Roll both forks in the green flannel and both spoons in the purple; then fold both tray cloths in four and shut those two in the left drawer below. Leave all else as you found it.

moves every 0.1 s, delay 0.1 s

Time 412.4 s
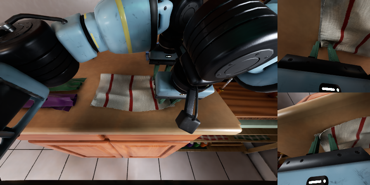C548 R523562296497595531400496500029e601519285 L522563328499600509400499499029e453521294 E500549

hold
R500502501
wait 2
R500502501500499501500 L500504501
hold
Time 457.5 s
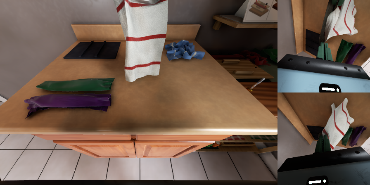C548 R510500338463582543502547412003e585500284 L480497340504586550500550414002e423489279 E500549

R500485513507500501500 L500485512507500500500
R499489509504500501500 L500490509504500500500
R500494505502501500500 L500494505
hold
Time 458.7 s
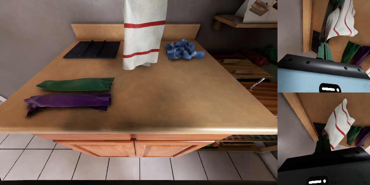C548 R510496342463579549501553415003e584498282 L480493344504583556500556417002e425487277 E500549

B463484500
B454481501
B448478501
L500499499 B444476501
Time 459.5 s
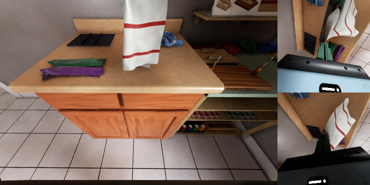C548 R510495342463578550501554416003e584499284 L480492344503582557500557418002e424488278 E500549

B451479500
B458482501
B467485501
B477490500
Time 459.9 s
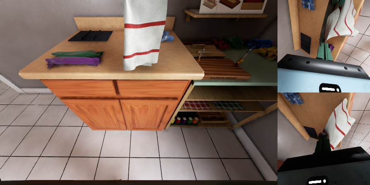C548 R510495342463578550501554416003e584499284 L480492344503582557500557418002e424488278 E500549

B488495500
hold
hold
hold
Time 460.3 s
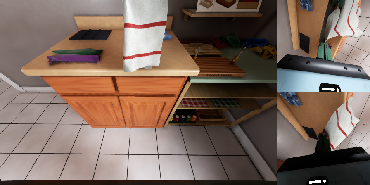C548 R510495342463579549501554416003e584498283 L480493344503582556500556417002e425487278 E500549

hold
hold
hold
hold
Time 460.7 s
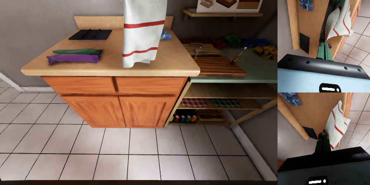C548 R510495342463579549501554416003e584499283 L480492344503582556500556417002e424487278 E500549

hold
hold
hold
hold
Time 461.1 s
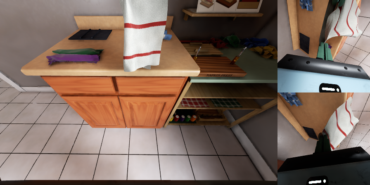C548 R510495342463579549501554416003e584498283 L480493344503582556500556417002e424487278 E500549

hold
hold
hold
hold
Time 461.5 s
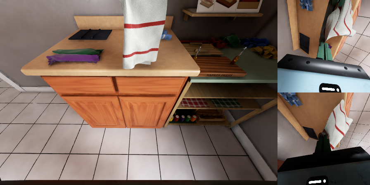C548 R510495342463579549501554416003e584498283 L480493344503582556500556417002e424487278 E500549

hold
hold
hold
hold
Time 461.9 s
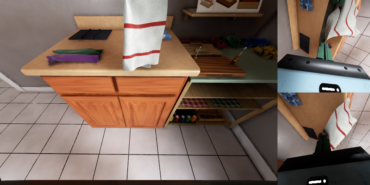C548 R510495342463579549501554416003e584498283 L480493344503582556500556417002e424487278 E500549

hold
hold
hold
hold
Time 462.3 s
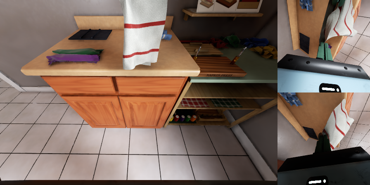C548 R510495342463579549501554416003e584498283 L480493344503582556500556417002e424487278 E500549

hold
hold
hold
hold
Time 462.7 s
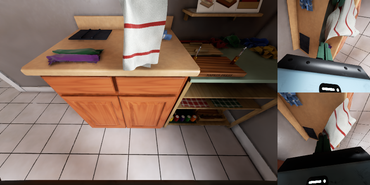C548 R510495342463579549501554416003e584498283 L480493344503582556500556417002e424487278 E500549

hold
hold
hold
R500502497 L500502497
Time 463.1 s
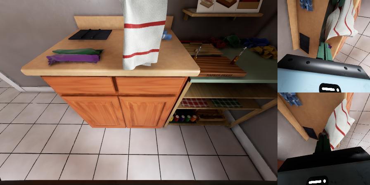C548 R510495342463579549501554416003e584498283 L480493344503582556500556417002e424487278 E500549

R500505493501500500500 L500505493501500500500
R501508489502500500500 L500508490502500500500
R501511488502501500500 L500511489502500500500
R501515489502501501500 L500515490502500500500
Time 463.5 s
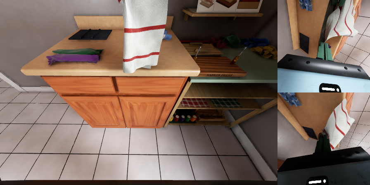C548 R510499338463577552500556417003e588500283 L480496340503581558500558419002e420489278 E500549

R500519491502500500500 L500518491502500500500
R501522494502500500500 L500522494
R500525496 L500525497501501500500
R500527498501500500500 L500527499502501500500e488510503
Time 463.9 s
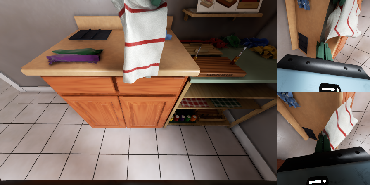C548 R510508335463576554500558419003e594506284 L481505338504580560500560420002e415493279 E500549

R500528499 L499528499502500500500e488510502
R500528499501499500500e511512500 L500527500e490512504
R500527501502500500500 L500527501501500500500e492513505
R501525503502500500500 L500525503502500500500e493516507
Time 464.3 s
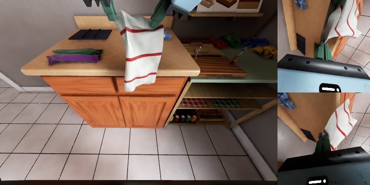C548 R510520335463574556500560420003e598511284 L481517337504578562500562422002e410498281 E500549

R500523504 L500523505e496520510
R500520507501500500500 L500520508502500499500e498518509
R500518509502500500500 L500518510
R500516510502500500500 L500515511502500500500
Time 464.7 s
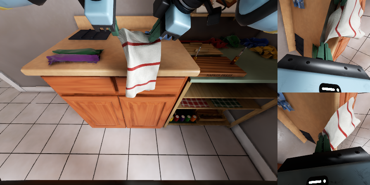C548 R510529337463573557500562421003e600517285 L481526340504576564500564423002e409505284 E500549

R500515510502500500500 L501514512
R500513511 L501513513502500500500
R500511512501500500500 L500511513
R500508512501500500500 L500509513
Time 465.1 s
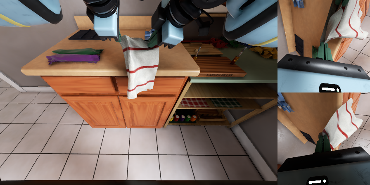C548 R510535342463572559500563423003e600520286 L481532346504575566500566425002e409509286 E500549

R501507513502500500500 L500508514501500500500
R500506513 L501507514
R500506513501500500500 L500505514502500500500
R500505513 L500505514
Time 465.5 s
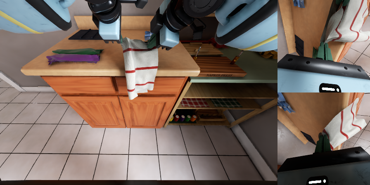C548 R510537348463571560500565424003e599523287 L481535352503574567500567426002e410511288 E500549

R500505513501500500500 L500506514e502501501
R500504513 L501506514501501500500
R501504513501500500500 L501504514
R500504513 L500505515501500499500
